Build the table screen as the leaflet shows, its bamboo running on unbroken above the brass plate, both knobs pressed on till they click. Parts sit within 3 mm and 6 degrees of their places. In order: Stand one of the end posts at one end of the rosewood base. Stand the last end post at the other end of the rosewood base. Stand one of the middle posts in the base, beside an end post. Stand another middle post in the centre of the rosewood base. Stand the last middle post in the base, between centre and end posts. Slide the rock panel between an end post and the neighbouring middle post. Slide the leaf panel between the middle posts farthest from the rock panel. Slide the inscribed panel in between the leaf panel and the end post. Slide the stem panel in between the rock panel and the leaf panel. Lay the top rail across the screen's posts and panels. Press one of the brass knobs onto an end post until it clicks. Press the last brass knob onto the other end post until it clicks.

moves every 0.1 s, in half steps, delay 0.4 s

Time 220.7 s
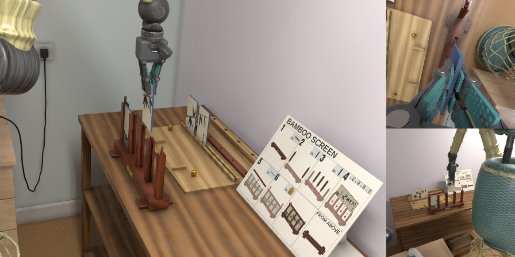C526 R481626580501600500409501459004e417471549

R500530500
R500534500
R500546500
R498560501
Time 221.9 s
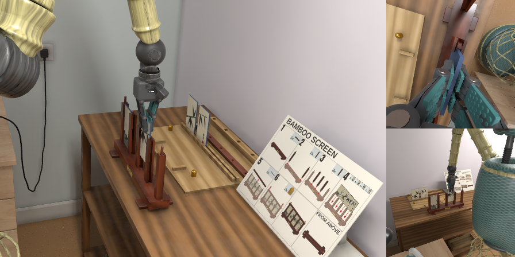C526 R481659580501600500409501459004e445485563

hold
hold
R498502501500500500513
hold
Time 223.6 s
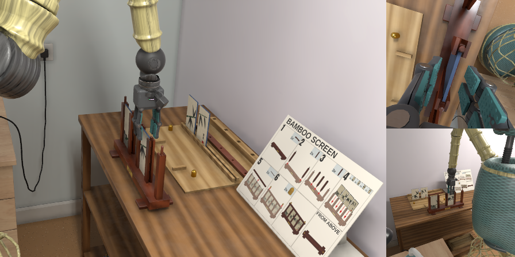C526 R482660581501600500409501459040e449487565

R553506585
R553508585
R555512585
R555512587
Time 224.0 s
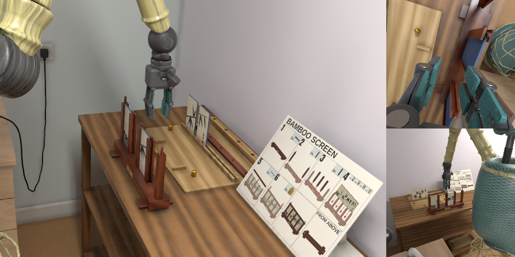C526 R490650594501600500409501459040e440486568

R555512587
R552510584
R552510584502498499500
R555512585e533552533
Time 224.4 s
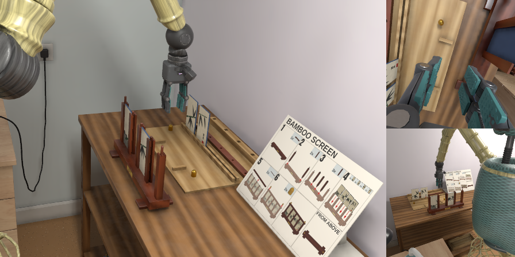C526 R502651613501600500409501459040e442495580

R555514585
R554514583
R547520575
R539526563
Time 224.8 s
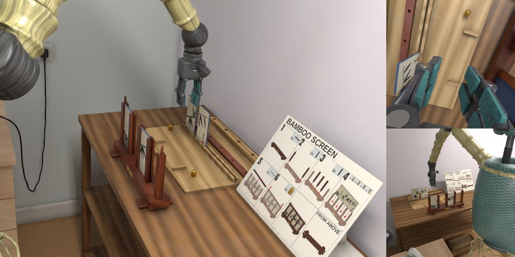C526 R514653632501600500409500458040e445506590

R527532541
R516532522
R506520506
hold
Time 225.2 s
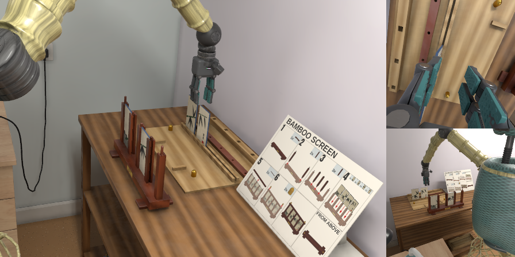C526 R525657650500600500409500458040e452520598

hold
hold
R498530501500502500476
R498558501
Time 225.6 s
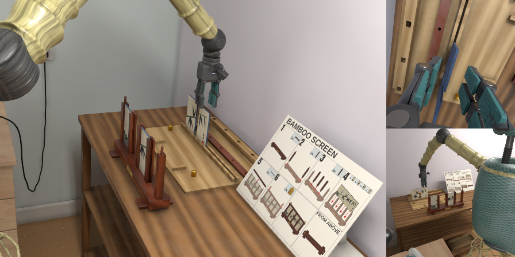C526 R530663656501600500409500458040e455528601

R500564500
R501548502
R497524499
hold
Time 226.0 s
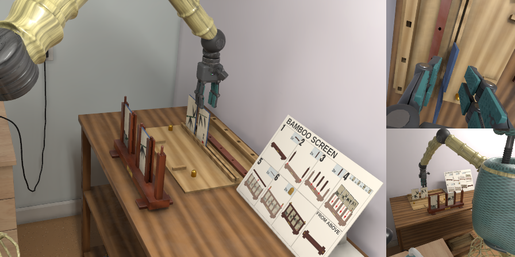C526 R529665656501600500409501458040e456529602

hold
R500500500500500500484
hold
hold
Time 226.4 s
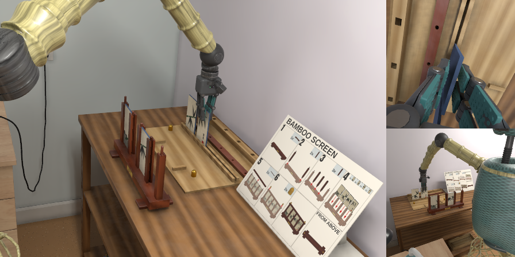C526 R530676656501600500409501459016e458536604

hold
hold
hold
R500486500
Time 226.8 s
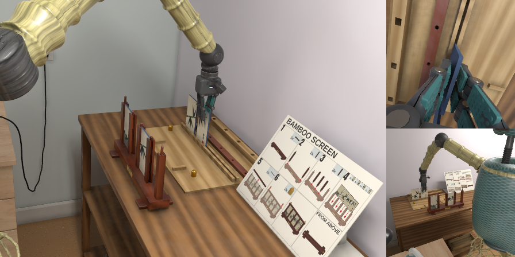C526 R530676656501600500409501459005e459536604

R499470498
R496450495
R491436486
R482432462
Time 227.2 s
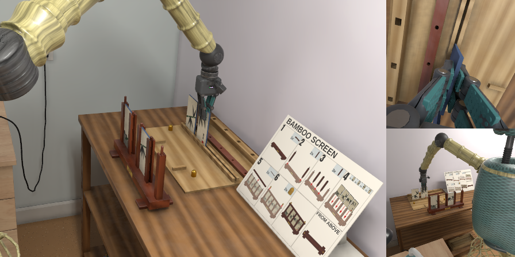C526 R529676656501600500409501459004e459536604

R471440434
R466446419
R465452412
R465456412
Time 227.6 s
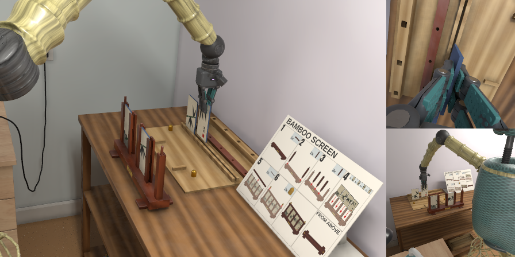C526 R529666654501600500409501459004e456528602

R464458413
R464456413
R464456413
R463456411
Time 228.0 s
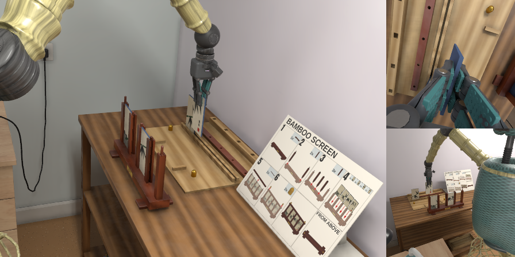C526 R522654638501600501409501459004e451511592

R465456412
R465456412e477444434
R464456413e475446433
R463458411e467450435
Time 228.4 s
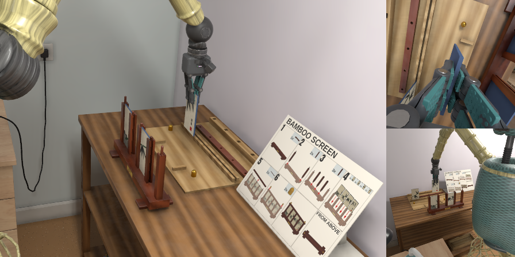C526 R514645619501600501409501459004e445497580

R465456411e463452437
R464456413e461456435
R466456414e456458435
R465458412e452462436
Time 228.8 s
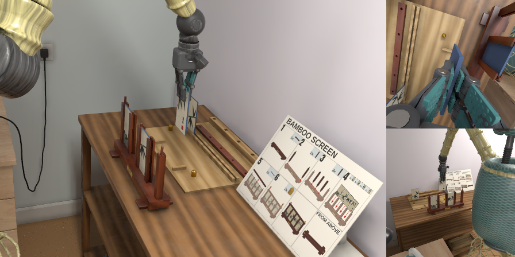C526 R507636600501600501409501459004e440484565

R466458414e452464436
R466466419e456470441
R471480428e465478453
R480500448e486490473
